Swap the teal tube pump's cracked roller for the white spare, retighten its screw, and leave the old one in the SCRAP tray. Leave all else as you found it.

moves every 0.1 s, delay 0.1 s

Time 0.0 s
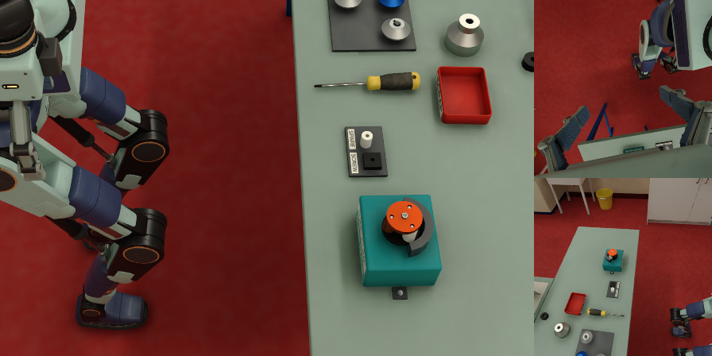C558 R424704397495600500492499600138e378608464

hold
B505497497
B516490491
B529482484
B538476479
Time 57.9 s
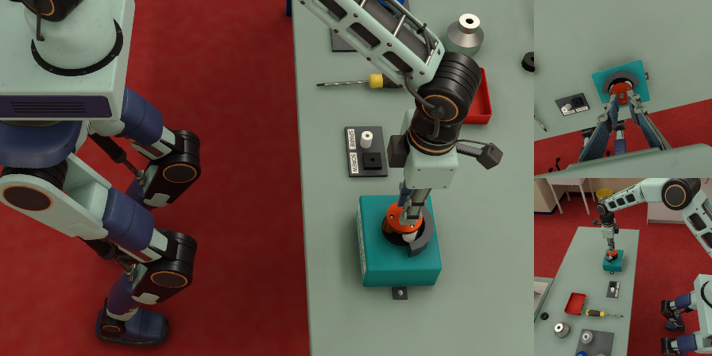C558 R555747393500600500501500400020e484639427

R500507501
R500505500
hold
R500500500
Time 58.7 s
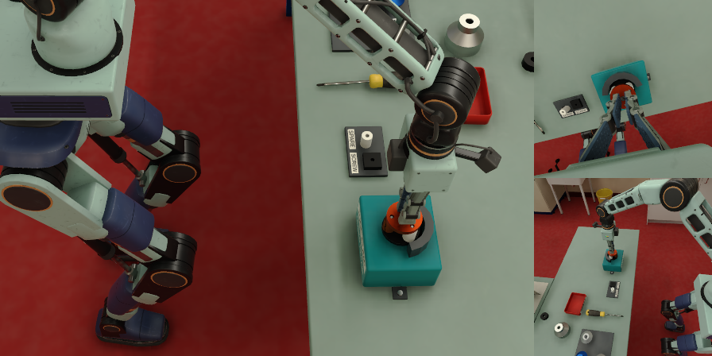C558 R555750393500600500501500400010e484640427

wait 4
R500499501
hold
hold
R500499501500477500500
R500499501501454500500
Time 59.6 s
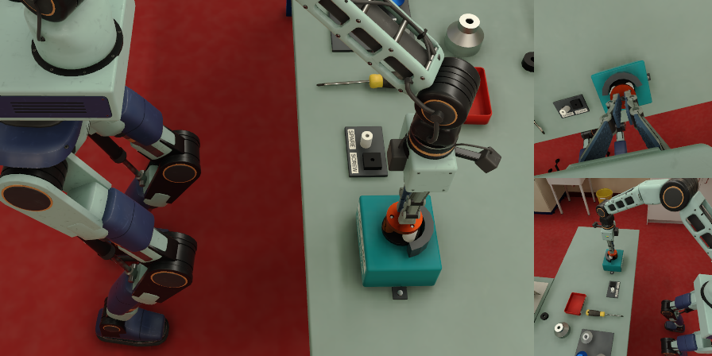C558 R555750393500600500501500400010e484640427

R500499501501446500500
R500499501501446500500e492502485
R500499501501446500500
R500499500501447500500
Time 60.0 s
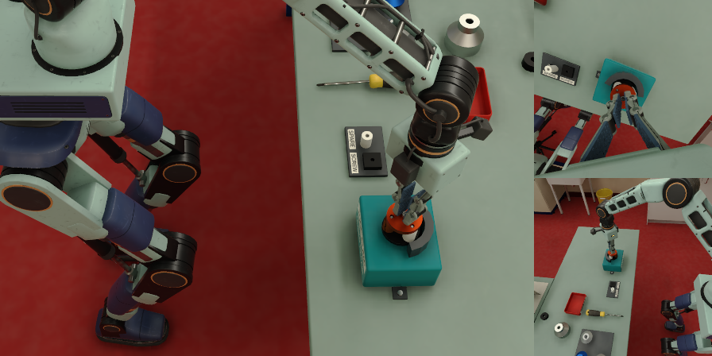C558 R555750394500600499569500428009e482640422

R500499500501445500500
R500499500501445500500e492505484
R501499500501446500500
R501499500501446500500
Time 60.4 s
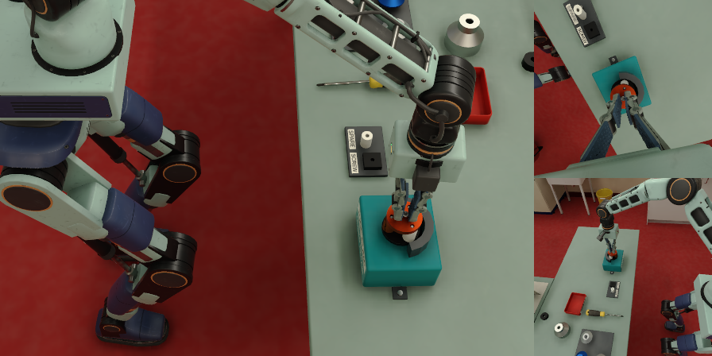C558 R555750394500600499600500500009e479642417

R501499500501446500500
R501498501501446500500e494507485
R501498501501446500500
R502498501501446500500
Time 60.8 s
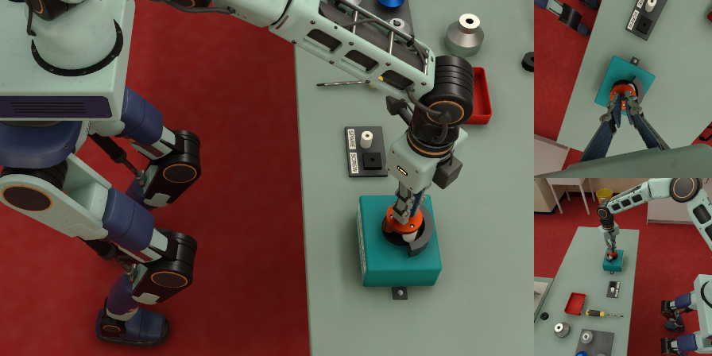C558 R555749393500600499560501580009e476645409

R502498501501445500500
R502498501501445500500
R502498501502446499500e493509486
R502498501502446499500
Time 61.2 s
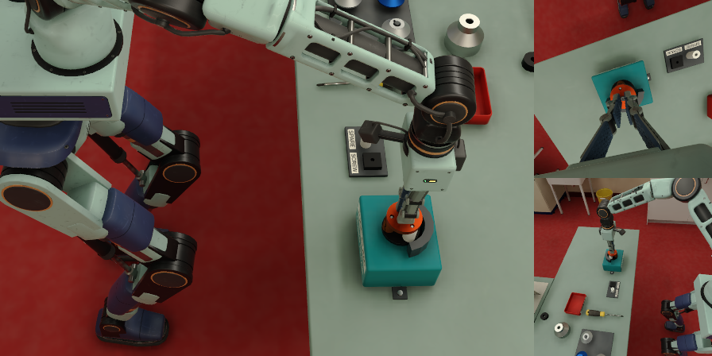C558 R555749393499600499492501600009e474647406

R502498502501446499500
R502497502501445499500e495510489
R502499502501445500500
R500501501501445500500
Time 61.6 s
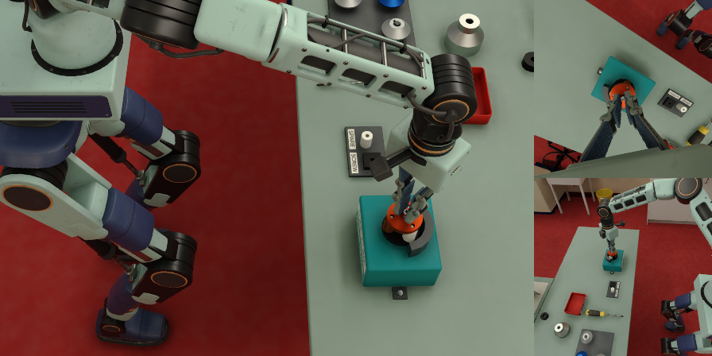C558 R555748393500600500422500562009e472651401

R500500501501446500500e496511489
R500500501501446500500
R501501501501445500500
R500500501500449500500e497511492
